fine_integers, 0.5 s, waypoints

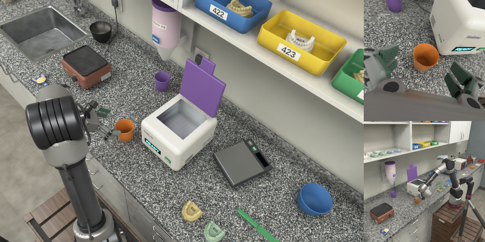R 583 267 108, 72 -27 -64, -35 -94 0, 112. Camera 216 -355 1073, 49 36 -80, 68 -73 9
58295,26701,10768,26702,-4755,12564,11176

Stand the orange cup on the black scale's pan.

57045,26654,9914,26571,-5216,12354,11116
